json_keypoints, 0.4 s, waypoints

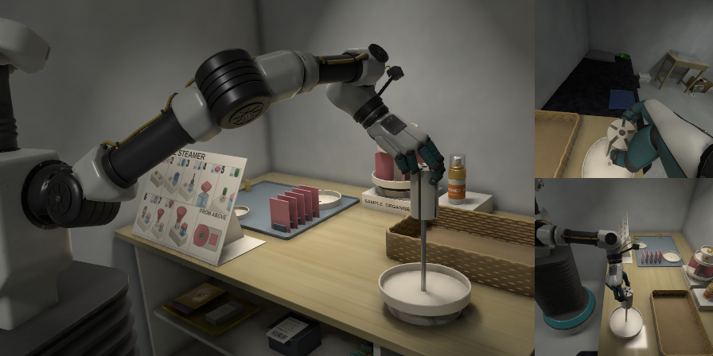R 435 -683 1102, 34 -24 -91, -57 -82 0, 47, tips 15 15 124, 23 77 125, 5 77 125, -10 40 58, -19 35 59. Base. Camera -543 -875 1399, 84 46 -28, 46 -88 -9
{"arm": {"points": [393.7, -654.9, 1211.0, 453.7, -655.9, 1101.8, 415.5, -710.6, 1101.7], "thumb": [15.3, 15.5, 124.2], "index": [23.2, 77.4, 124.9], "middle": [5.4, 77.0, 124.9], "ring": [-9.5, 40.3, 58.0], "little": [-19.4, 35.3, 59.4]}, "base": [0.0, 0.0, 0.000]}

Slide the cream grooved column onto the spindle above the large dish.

{"arm": {"points": [394.1, -654.7, 1193.0, 449.8, -661.2, 1083.7, 420.5, -704.3, 1083.8], "thumb": [17.1, 44.3, 117.1], "index": [21.8, 61.7, 122.0], "middle": [5.4, 62.6, 120.9], "ring": [-9.9, 40.3, 58.8], "little": [-18.6, 35.3, 59.5]}, "base": [-0.2, 0.1, -0.001]}
